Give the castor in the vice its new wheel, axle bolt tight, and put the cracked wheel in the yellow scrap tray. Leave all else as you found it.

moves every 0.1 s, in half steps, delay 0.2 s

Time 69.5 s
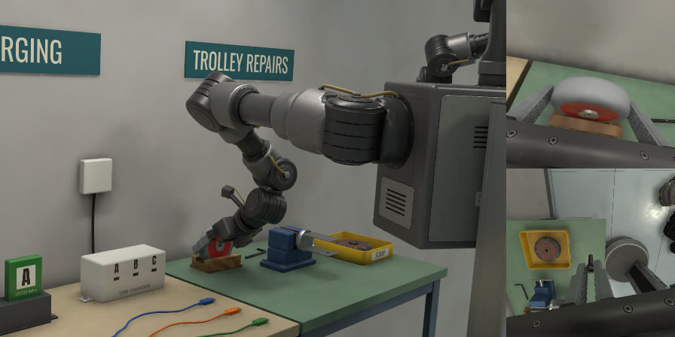C509 R617559696500600500587500450012e666472660 L482614670445562556572500570107e482522618

L502500498
L502500498500500500460
L500500498500500500460
L500500500500500500460
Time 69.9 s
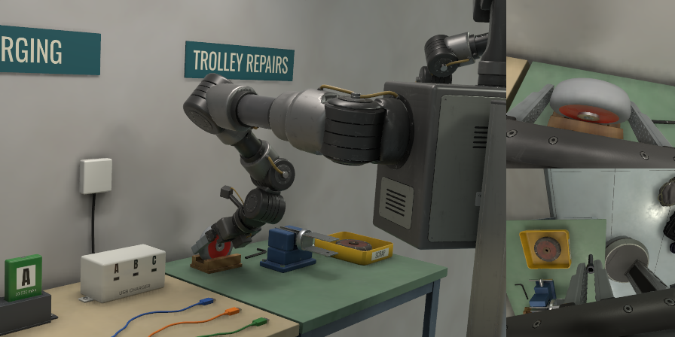C509 R617559696500600500587500450012e666472660 L482614671445562557572500570107e481522617

L500500500500500500460
L500500500500500500490
L500500500500500500490
L500500500500500500490
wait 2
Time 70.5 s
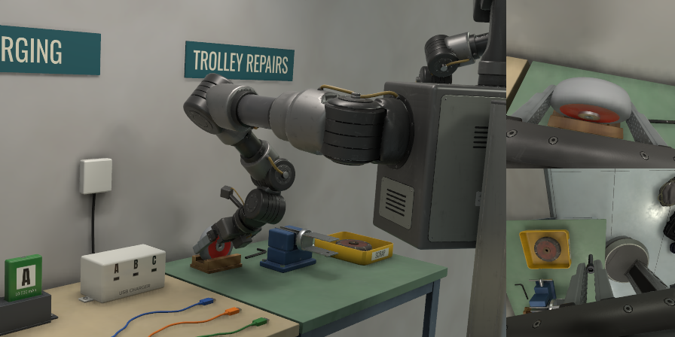C509 R617559696500600500587500450012e666472660 L482614671445562557572500570099e481522617

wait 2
L500492500
L500480500
L502460500
L507448497503498496500
L517444493510490489500
L528452488516482478500
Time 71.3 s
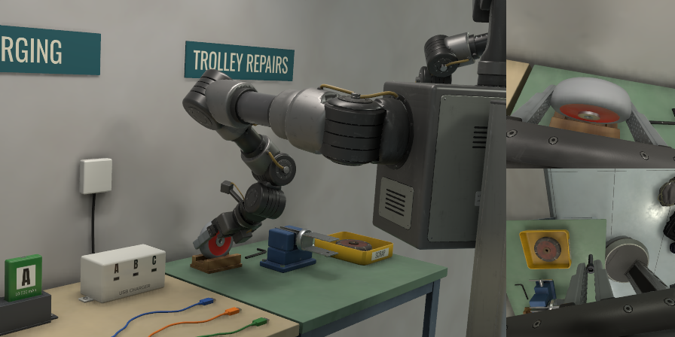C509 R616559696500600500587500450012e666472660 L482610671446562557572500569099e481520617

L543464485523474469500
L554472482528468462500e527472519
L560478477529466458500e544462529
L560478477529464456500e557448534
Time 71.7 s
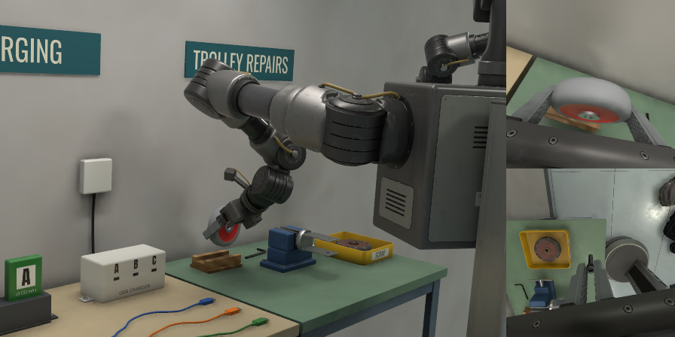C509 R617559696500600500587500450012e666472660 L488601668448564557561481577099e481514616

L563482476527462456500e565446535
L563486476527462456500e573456536
L563494476527462456500e575460535
L563498476525462455500e578468533
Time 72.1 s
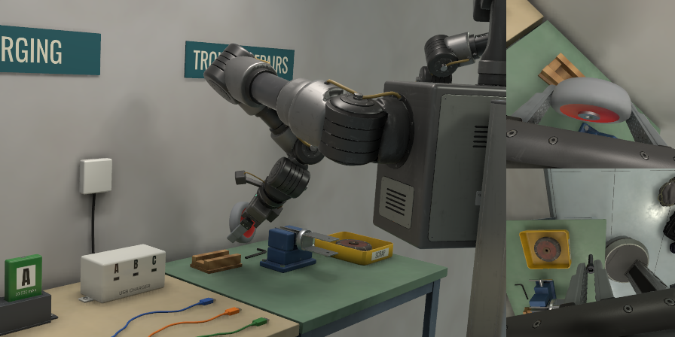C509 R617559696500600500587500450012e666472660 L499598664453567558532452581099e491506622

L563500476525460455500e572478530
L563500476523460455500e577478527
L565500476523460455500e583478526
L565500476523460455500e581482523
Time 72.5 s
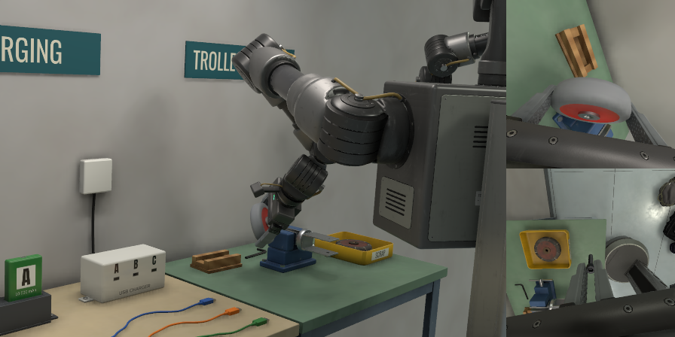C509 R617559696500600500587500450012e666472660 L511597660458570559496434575099e505500629

L565500476521460455500e576492518
L563500476521460455500e574492516
L563500476520458455500e591480511
L563500474520458455500e596480509
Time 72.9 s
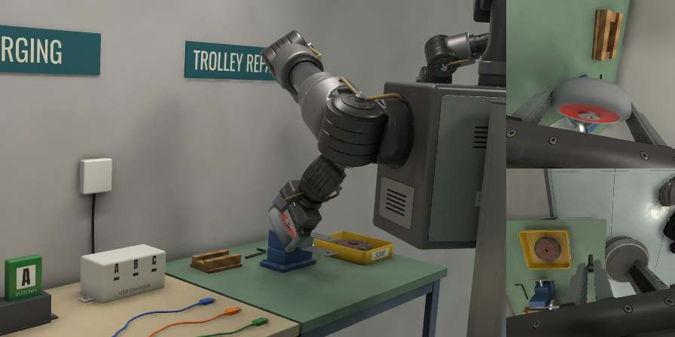C509 R617559696500600500587500450012e666472660 L524598655464572559458431558099e520497633

L565500474518458454500e593486503
L563500474517458456500e579494503
L563504476515456456500e564506502
L563506476516456454500e561510502
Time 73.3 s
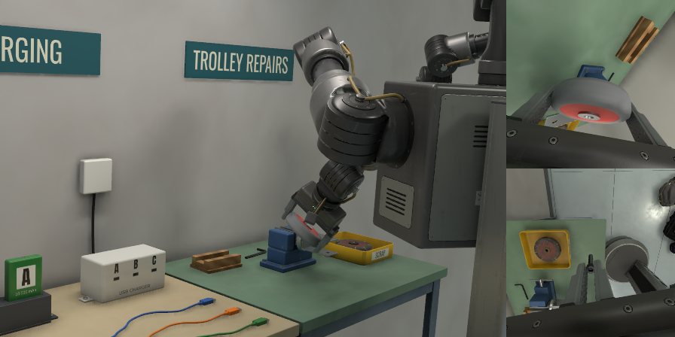C509 R617559696500600500587500450012e666471660 L536598650470575559426443534099e537494635

L563510476516456454500
L572516479516460452500
L572520481514458454500
L564520480511456455500e553524500
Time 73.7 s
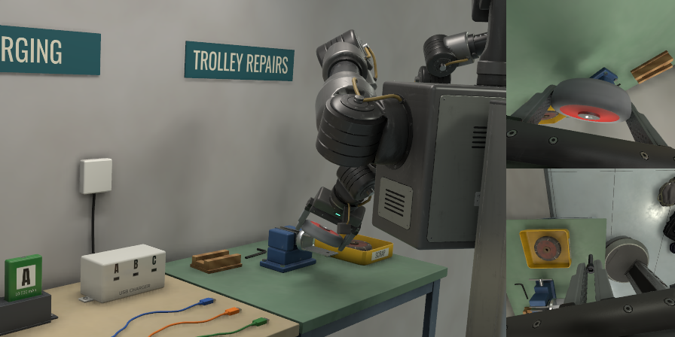C509 R616559696500600500587500450012e666472660 L547599645474576559406465504099e551494635

L552524482508462461500e530538505
L536530488507470467500e513546510
L518534499505480479500
L505534509
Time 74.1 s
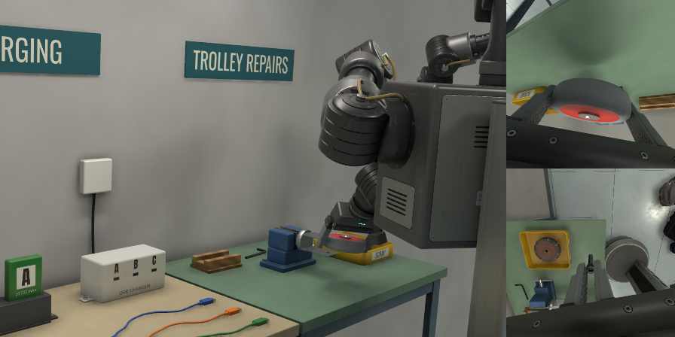C509 R617559696500600500587500450012e666472660 L559603642480579559403492477099e561499636

L500526512
L496514510500500500500
L497504504
hold
